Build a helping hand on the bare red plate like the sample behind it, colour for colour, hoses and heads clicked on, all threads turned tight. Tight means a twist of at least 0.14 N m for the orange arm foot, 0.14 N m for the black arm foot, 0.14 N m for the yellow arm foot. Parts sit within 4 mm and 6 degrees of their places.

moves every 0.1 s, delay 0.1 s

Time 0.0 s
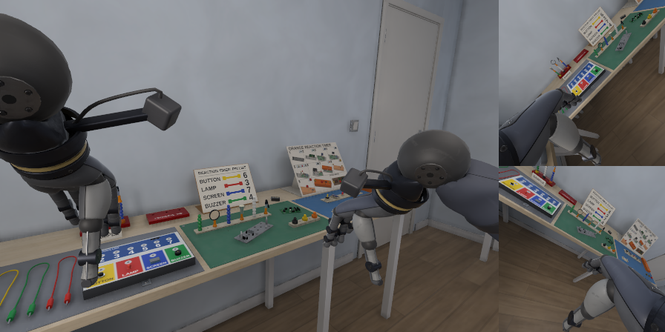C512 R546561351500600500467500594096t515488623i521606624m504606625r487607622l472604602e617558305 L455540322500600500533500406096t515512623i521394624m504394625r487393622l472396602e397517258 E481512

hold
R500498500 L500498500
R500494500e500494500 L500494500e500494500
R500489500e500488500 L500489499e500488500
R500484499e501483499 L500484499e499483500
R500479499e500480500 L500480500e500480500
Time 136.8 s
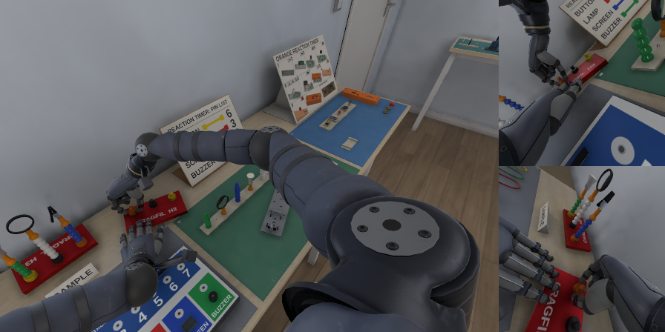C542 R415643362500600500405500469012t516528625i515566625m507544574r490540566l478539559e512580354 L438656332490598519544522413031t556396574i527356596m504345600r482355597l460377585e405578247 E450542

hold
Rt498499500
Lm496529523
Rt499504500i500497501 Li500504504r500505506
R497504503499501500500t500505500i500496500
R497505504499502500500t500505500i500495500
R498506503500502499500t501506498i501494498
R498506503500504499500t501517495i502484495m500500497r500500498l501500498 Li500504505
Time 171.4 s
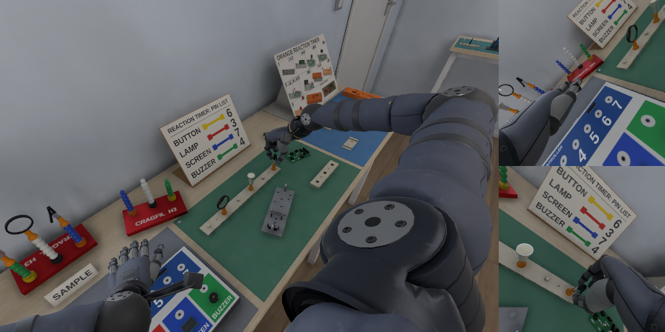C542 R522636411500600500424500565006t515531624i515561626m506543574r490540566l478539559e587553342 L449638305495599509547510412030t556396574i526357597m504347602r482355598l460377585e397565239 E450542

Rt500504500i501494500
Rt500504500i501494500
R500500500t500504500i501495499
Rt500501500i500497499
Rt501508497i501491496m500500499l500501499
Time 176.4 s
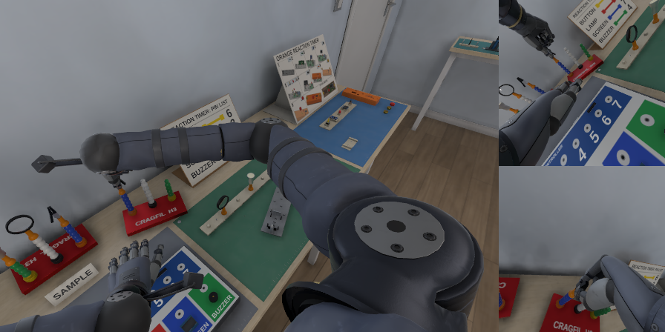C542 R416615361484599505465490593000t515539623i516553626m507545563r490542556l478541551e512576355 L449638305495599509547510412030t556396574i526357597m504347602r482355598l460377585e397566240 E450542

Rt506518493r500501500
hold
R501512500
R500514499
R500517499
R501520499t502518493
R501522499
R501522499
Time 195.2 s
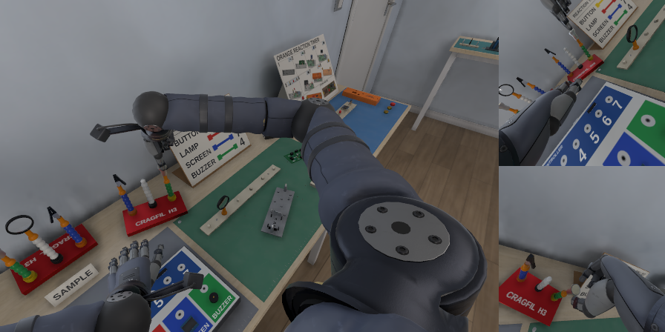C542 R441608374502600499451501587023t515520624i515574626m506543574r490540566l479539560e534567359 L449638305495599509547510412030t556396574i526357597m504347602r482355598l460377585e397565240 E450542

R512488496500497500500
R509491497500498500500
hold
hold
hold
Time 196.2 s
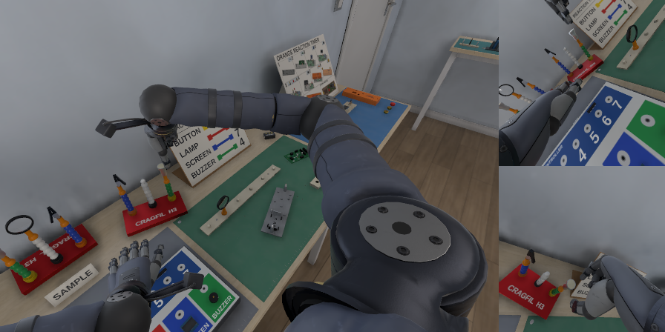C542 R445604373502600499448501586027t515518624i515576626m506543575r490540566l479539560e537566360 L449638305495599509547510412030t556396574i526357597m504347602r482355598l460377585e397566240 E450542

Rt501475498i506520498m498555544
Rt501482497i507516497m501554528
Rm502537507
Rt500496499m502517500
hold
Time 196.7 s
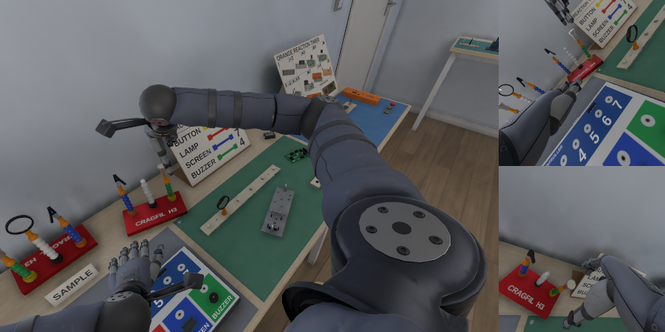C542 R445604373502600499448501586096t515489623i523605625m506598626r490540566l479539560e537566360 L449638305495599509547510412030t556396574i526357597m504347602r482355598l460377585e397566240 E450542

hold
R503495499500499500500t500504501i500496501m500495500
R507491498500498500500t500512501i500488501m500488500
R512493496500497500500t500512501i500487501m500488500
R516498495500496500500t500513500i500489500m500488500
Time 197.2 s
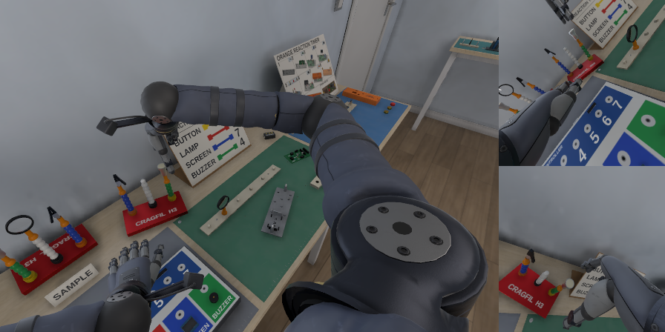C542 R446602373502600500447501585092t515493624i523600626m506600625r490540566l479539560e539565360 L449638305495599509547510412030t556396574i526357597m504347602r482355598l460377585e397566240 E450542

R518504494500496500500t500512500i500489500m500488500
R519509494500496500500t500513500i500489500m500488500
R519512494500495501500t500513500i500489500m500488500
R519513494500495501500t500511500i500489500m500488500
R519514494500495500500t500510500i500488500m500488500
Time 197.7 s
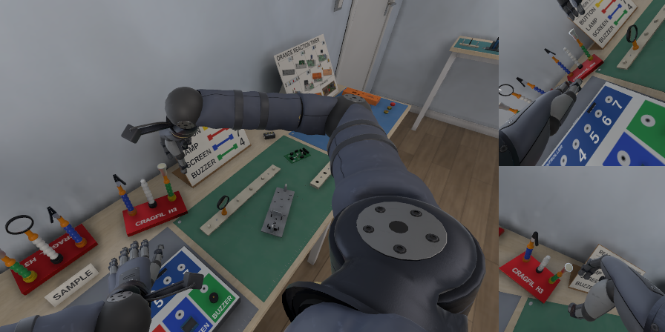C542 R456605370501600500440501580053t515513624i523581626m506581625r490540566l479539560e551565358 L449638305495599509547510412030t556396574i526357597m504347602r482355598l460377585e397566240 E450542

R519514494500495500500t500509500i500494500m500495500
R519514494499495500500t500502500i500494500m500495500
R519514494499495500500t500503500
R519514494500496500500t500503499i500496499m500497499
R519514494500496500500t501516496i499491498m500492497r500500498l500500498
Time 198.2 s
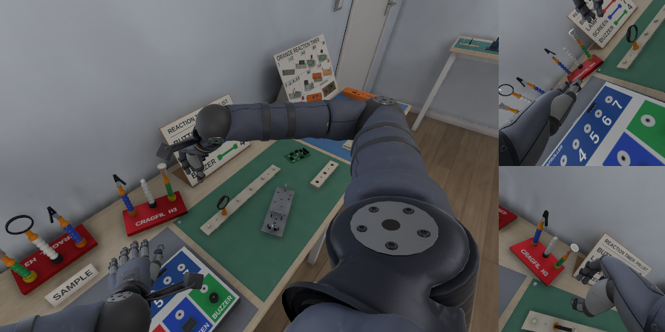C542 R466613367501600500433501574031t515523624i523569626m506569626r490540566l479539560e564564354 L449638305495599509547510412030t556396574i526357597m504347602r482355598l460377585e397566240 E450542

R518513495500495500500t500501500i501500500m501500500r500500501l501500500
R518513495500495500500m500502501r500500501l501500500
R518513495500496500500i501505501r500500501l500500501
R517512494500496500500i500502500
R514511495500496500500
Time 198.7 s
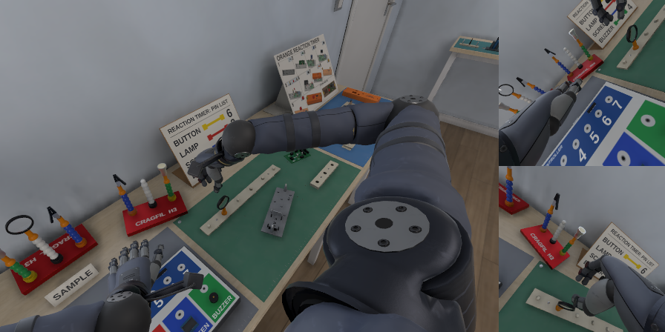C542 R477620364501600500427500568026t515527624i524567625m506568625r490540566l479539560e575561350 L449638305495599509547510412030t556396574i526357597m504347602r482355598l460377585e397566240 E450542

R511509496500497501500
R509507497500498501500
R508505498500498500500
hold
hold
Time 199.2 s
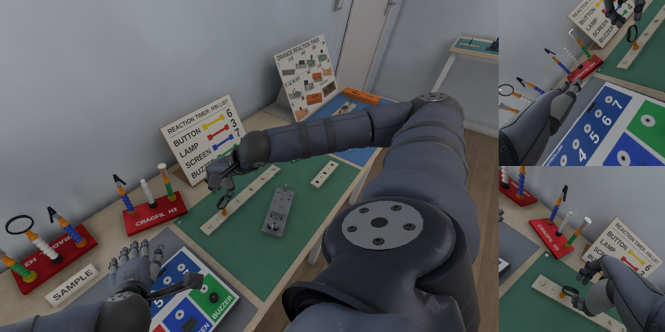C542 R483625362500600500423500564027t515526624i524568625m506568625r490540566l479539560e581558346 L449638305495599509547510412030t556396574i526357597m504347602r482355598l460377585e397566240 E450542

R500500500
hold
hold
R499509500t500505500i500495500m500495500
R498519501
R499523501t500505500i500495500m500495500
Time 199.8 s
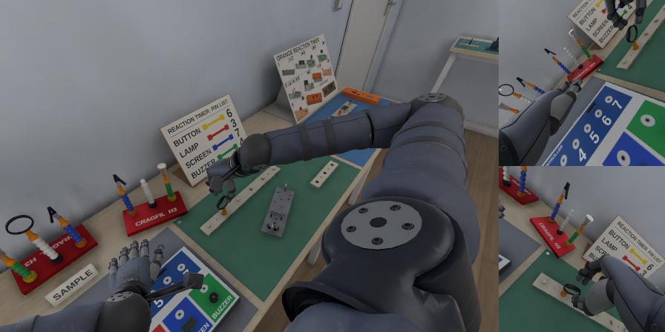C542 R483628362500600500423500564023t515528624i524566625m506566625r490540566l479539560e581558346 L449638305495599509547510412030t556396574i526357597m504347602r482355598l460377585e397566240 E450542

R500523500t500504500i500495500m500495500
R500518500t500504500i500495500m500495500
R500512500t500504500i500495500m500495500
R500506499t500504500i500495500m500495500
R500502500t500504500i500495500m500495500
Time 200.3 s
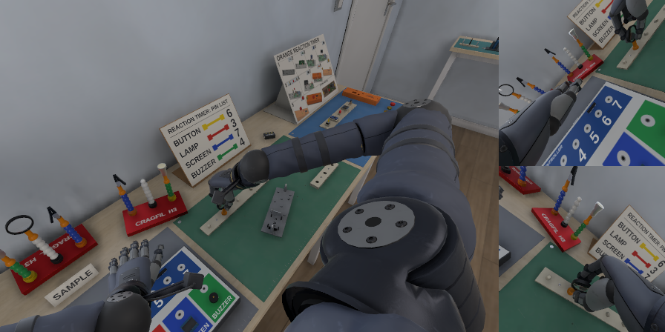C542 R483638363500600500423500564008t515534624i524558625m506558625r490540566l479539560e578562348 L449638305495599509547510412030t556396574i526357597m504347602r482355598l460377585e397566240 E450542

Rt499504500i500495500m500495500
Rt499504500i500495500m500495500
Rt500505498i499497498m500497498
Rt502518493i497492496m499492495r500500497l500500498
Rt504530486i496487494m499487492l501500497
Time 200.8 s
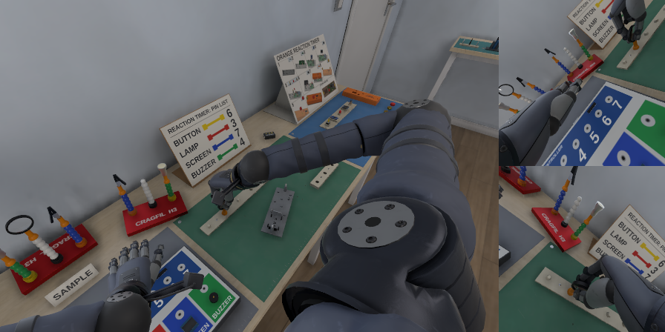C542 R483638363500600500423500564001t515537625i524553625m506553625r490540566l479539560e578562348 L449638305495599509547510412030t556396574i526357597m504347602r482355598l460377585e397566240 E450542

Rt504532484i496485493m499486492r500500497
Ri497484492m499485491r500500497l501501497
Ri498483492r500500497
Rr500500497l500500498
R500497499i496484493m501486492r500500497l500500498
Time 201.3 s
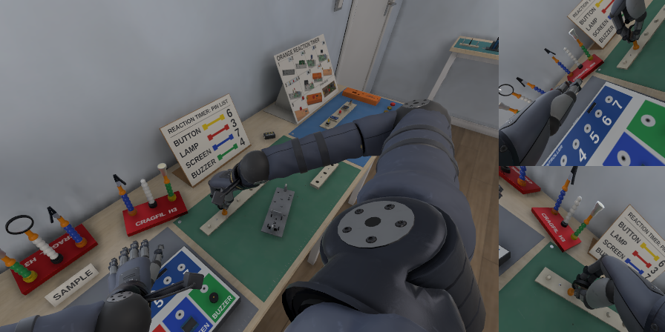C542 R483638363500600500423500564000t515539624i524553625m504552624r490540561l479540555e578562348 L449638305495599509547510412030t556396574i526357597m504347602r482355598l460377585e397566240 E450542

R499485499
R496470497t504532484r500501497l500501498
R487463493500502500500i493489494l500501498
R477462490500504500500
R466467490500506500500e469511516
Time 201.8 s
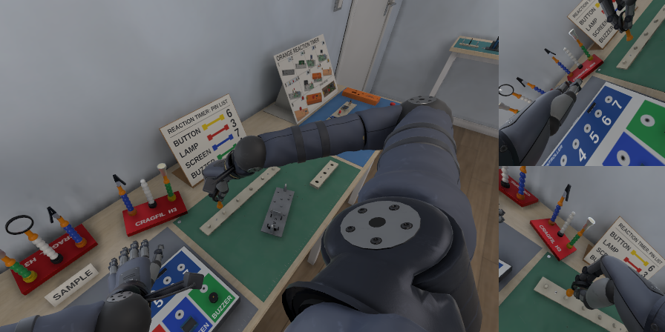C542 R479625361500600500424499565000t515539624i525551625m505552624r490541557l478541552e578560348 L449638305495599509547510412030t556396574i526357597m504347602r482355598l460377585e397566240 E450542

R458473492499507499500i496484493r500501499l500501499e455513521
R453478498500506499500e448512521
R451481505500505500500
R451483510500505500500i496483492r499502499
R452485513500504500500
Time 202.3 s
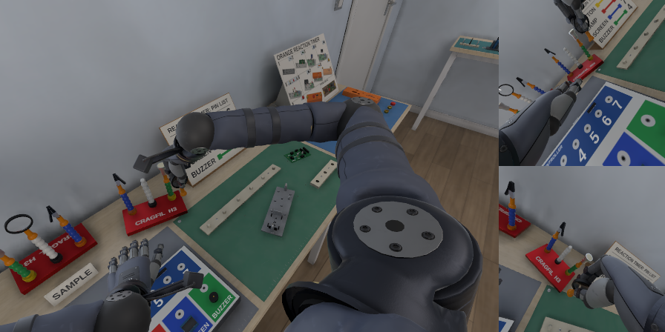C542 R455611360500600499432501574000t515540624i524553626m505552624r490542556l478542551e554566357 L449637305495599509547510412030t556396574i526357597m504347602r482355598l460377585e397565240 E450542

R452486514501504500500
R455487514501504501500
R463489512
R473492509500502500500
R486496505
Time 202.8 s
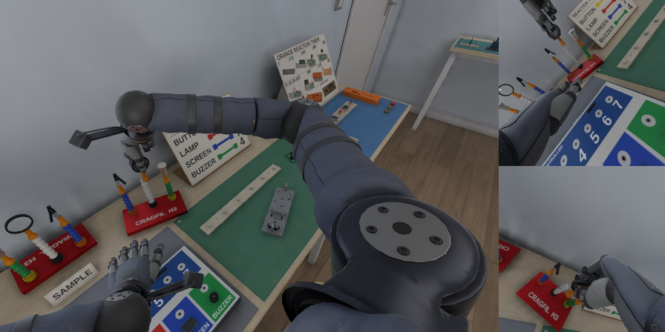C542 R431604366500600500437501578000t516539624i527551625m505553625r490543556l478542551e528568359 L449637305495599509547510412030t556396574i526357597m504347602r482355598l460377585e397565240 E450542

hold
R501500500501500501500
hold
hold
hold
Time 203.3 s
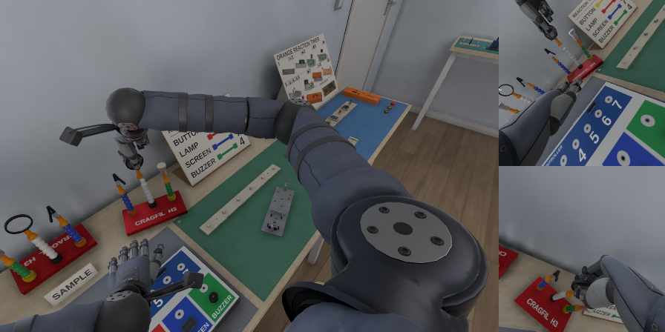C542 R429604367500600500438500578000t516539624i527551625m505553625r490543556l478542551e524567359 L449637305495599509547510412030t556396574i526357597m504347602r482355598l460377585e397565240 E450542

R500502500503505501500
R500504500506511501500
R500505499508513501500e490501498
R499506498508512501500t504532483i492484492e489501498
R499507499506510501500
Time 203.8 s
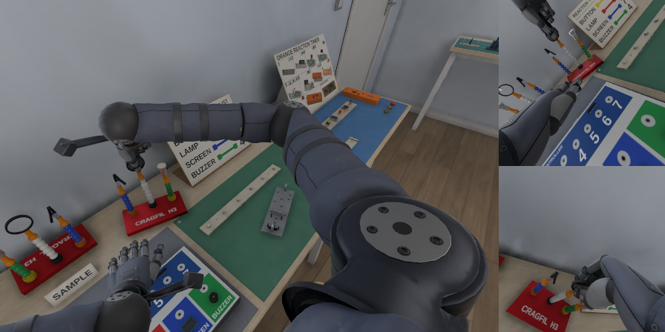C542 R429606367499600509451491586000t516539624i527551625m505553625r490543556l478542551e522569358 L449638305495599509547510412030t556396574i526357597m504347602r482355598l460377585e397566240 E450542

R500508499504507501500
R501507500
R500507500500501500500
R500506500
R501507500
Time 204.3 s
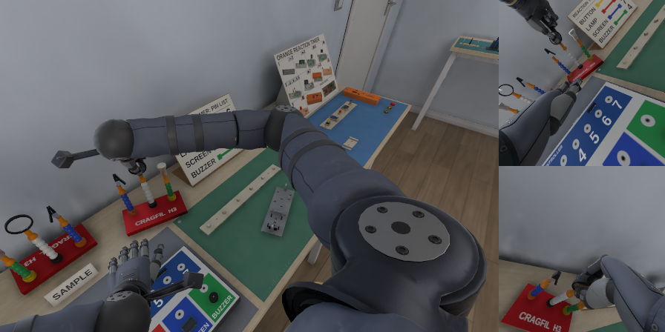C542 R429610368499599514459487590000t515540624i524552625m505553625r490543556l478542551e519570357 L449637305495599509547510412030t556396574i526357597m504347602r482355598l460377585e397565240 E450542

R501509499
R501511499500500499500
R501512500
hold
hold
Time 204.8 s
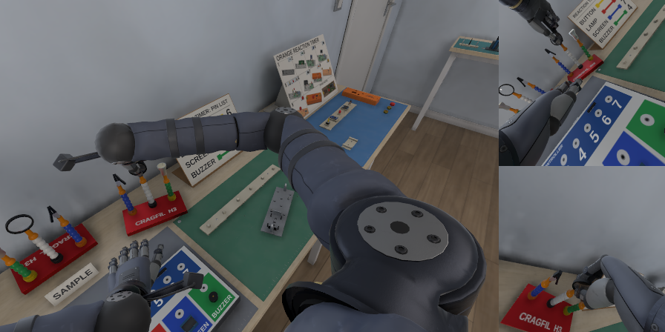C542 R428610368498599515459485590000t515540624i524552625m505553625r490543556l478542551e518571358 L449637305495599509547510412030t556396574i526357597m504347602r482355598l460377585e397565240 E450542

hold
R502514500
R503518500
R504522500t504530485i496485493
R504524501
R504525501
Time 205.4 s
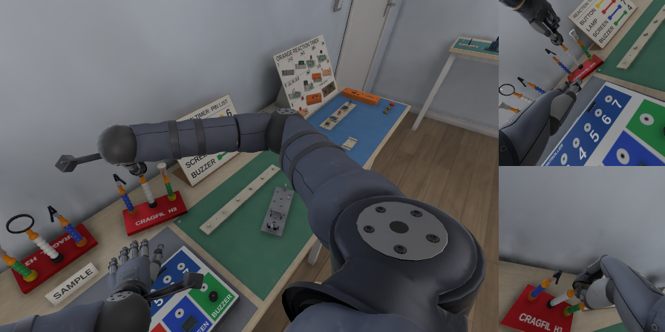C542 R428611369497599516459484590000t515540623i524553625m505553625r490543556l478542551e519572358 L449637306495599509547511412030t556396574i526357597m504347602r482355598l460377585e397565241 E450542

hold
hold
R502518501
R501511501
R499504501
R499498500
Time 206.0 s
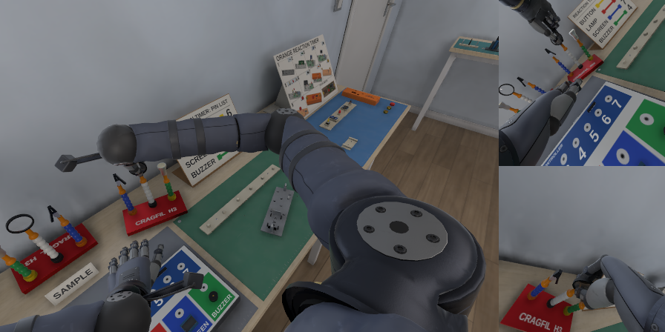C542 R429610368497599516459485590000t515541623i524553625m505554625r490543556l478542551e519572358 L449637305495599509547510412030t556396574i526357597m504347602r482355598l460377585e397565240 E450542

R499497500
hold
hold
hold
hold
R500499500500499500500t502516494i498492497m500492496
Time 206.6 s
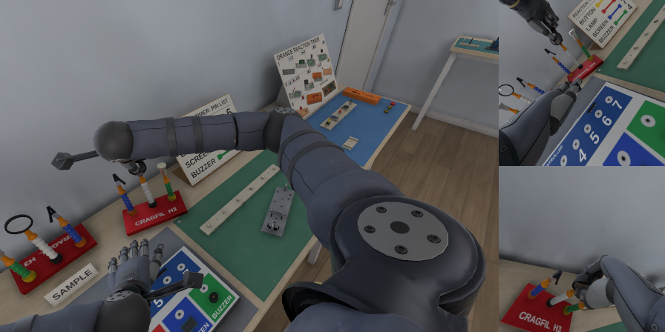C542 R429610367499599514459487590000t515540623i524553625m505553625r490543556l478542551e518571357 L449637305495599509547510412030t556396574i526357597m504347602r482355598l460377585e397565239 E450542

R500501500t500501500i500501500m500499500e502496501
R501501499500498500500t500499500i500502500m500502500
R500499499t500498500i500503500m500503500
R500489500500499500500t500497499i500503499m500504499
R500476500t500492500i500509500m500508500r500499502l500499501
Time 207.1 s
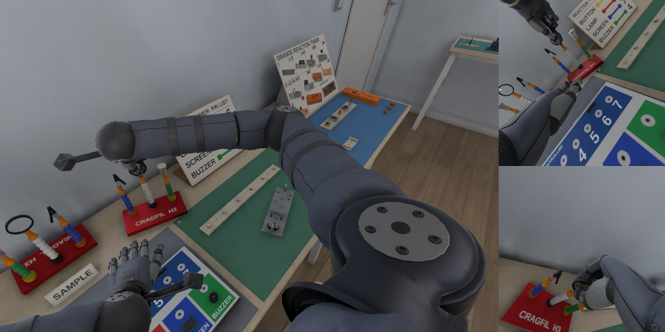C542 R429610367499599515456487589004t515537624i524556626m505556625r490543556l478542551e519570357 L449638305495599509547510412030t556396574i526357597m504347602r482355598l460377585e397565240 E450542

R503468497t500484500i500516500m500515500r501496503l500500503
R509467492t500478500i500522500m501521500r500499505l500499504
R518473485t500483500r500499504l501497504
R528482477r500501505l501498505e518492504
R531487474e518494503
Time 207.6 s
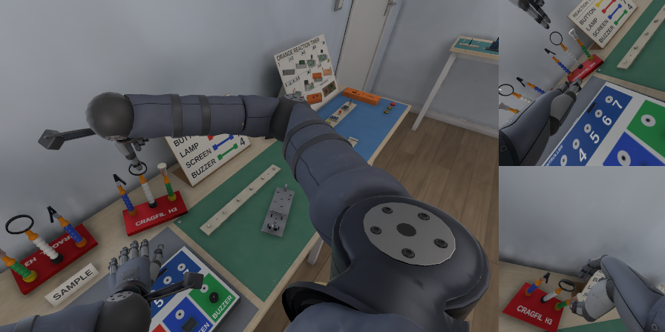C542 R434594363498599515456486589049t515515624i524579625m506579625r490541561l478539556e521565359 L449638305496599509547510412030t556396574i526357597m504347602r482355598l460377585e397565240 E450542

R530490475r500501503e516496502
R524492479i499500500r500500502l500500502e513495502
R517494485
R509498492r500499501
Rr500499501
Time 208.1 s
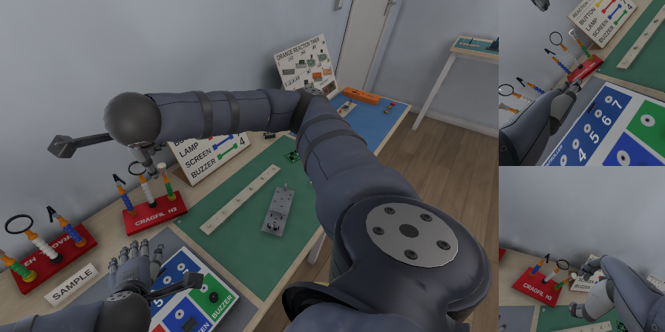C542 R448589352498599515456486589052t515513624i523580625m506580625r490541565l478539560e529562360 L449637305495599509547510412030t556396574i526357597m504347602r482355598l460377585e397565240 E450542

hold
R500500500
hold
hold
hold
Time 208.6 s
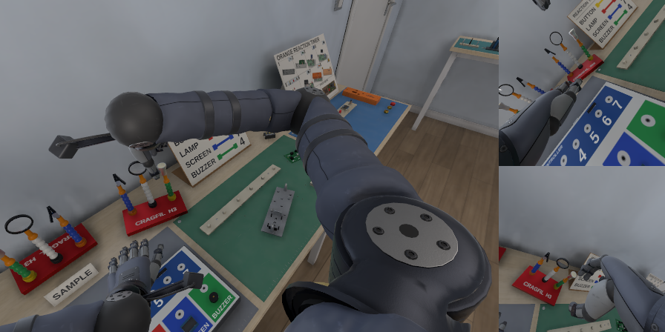C542 R448589352499599515456486589052t515513624i523580625m506580625r490540566l478539560e529562360 L449637305495599509547510412030t556396574i526357597m504347602r482355598l460377585e397565240 E450542

hold
hold
hold
hold
hold
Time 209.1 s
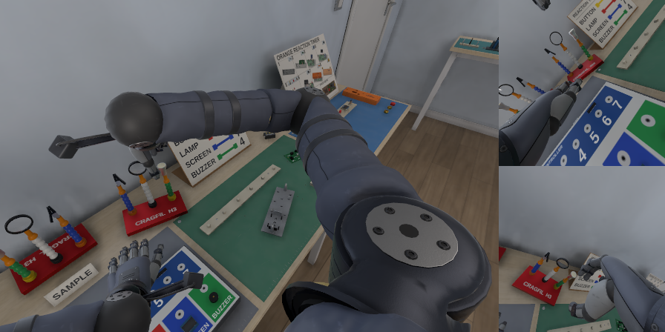C542 R448589352499599515456486589052t515513624i523580625m506580625r490540566l478539560e529562360 L449637305495599509547510412030t556396574i526357597m504347602r482355598l460377585e397565240 E450542

done
